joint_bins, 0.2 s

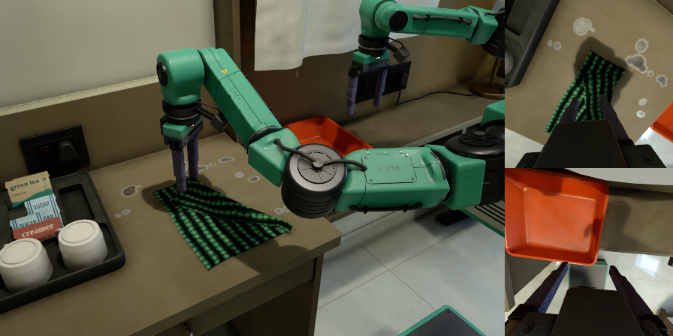R joints 109 11 -88 81 108 -98 72, 476 27 180, 0 0 -100, 0 -100 0, 80. L joints 80 70 -55 73 77 -110 36, 454 519 151, 4 1 -100, 60 -80 1, 39. Torso joints 546. Camera -213 770 644, 71 -43 -56, -52 -85 0

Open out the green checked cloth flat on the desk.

128 128 128 128 128 128 128 255 133 122 125 115 124 128 125 124 128
